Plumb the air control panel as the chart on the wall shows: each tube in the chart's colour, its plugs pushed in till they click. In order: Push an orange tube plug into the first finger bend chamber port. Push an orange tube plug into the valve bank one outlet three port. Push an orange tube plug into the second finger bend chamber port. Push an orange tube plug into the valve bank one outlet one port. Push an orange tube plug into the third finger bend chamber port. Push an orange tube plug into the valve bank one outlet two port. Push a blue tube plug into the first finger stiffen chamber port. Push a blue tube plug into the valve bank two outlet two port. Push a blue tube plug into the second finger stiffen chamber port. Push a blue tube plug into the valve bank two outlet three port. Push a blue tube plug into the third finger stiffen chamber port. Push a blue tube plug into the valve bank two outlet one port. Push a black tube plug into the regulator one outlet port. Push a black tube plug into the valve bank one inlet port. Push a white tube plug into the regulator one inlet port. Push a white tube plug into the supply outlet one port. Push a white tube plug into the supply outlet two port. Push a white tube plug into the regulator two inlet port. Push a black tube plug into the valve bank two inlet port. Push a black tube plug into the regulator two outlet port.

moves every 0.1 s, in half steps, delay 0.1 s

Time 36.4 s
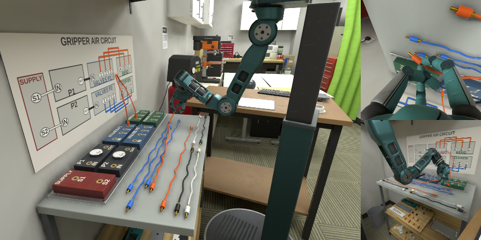C521 R492596550468593519449500414018t500529606i510506650m490506651e554571500

R467476550468526536500
R462478547469526534500
R457480543469528534500
R453482540468530531500
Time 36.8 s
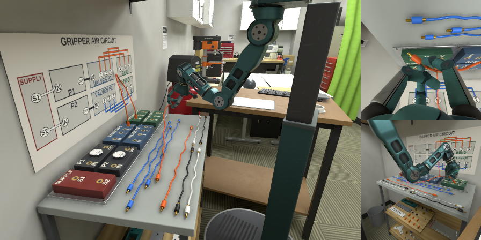C521 R484591561447585506438466429018t500529606i509505650m490506651e550567511

R448484539467532530500
R440490536466534528500
R434496532467536526500
R426500522470538523500
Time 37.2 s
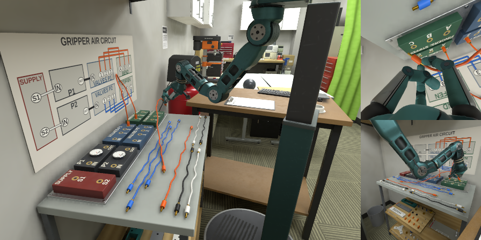C521 R473588567432574501435441452018t500529606i509505650m490506651e546562518

R421504508468540521500
R412506487467540519500
R405508468470540515500
R409516456476536510500
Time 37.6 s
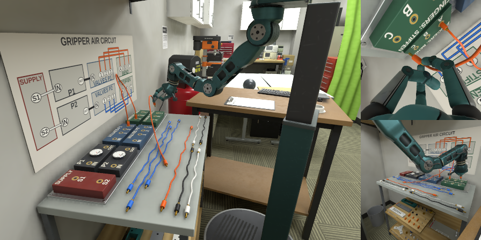C521 R454589569422562507437423491018t500529606i509505650m490506651e536554522

R421524457483528507500
R441528469489518505500
R463526484
R485516494499502502500
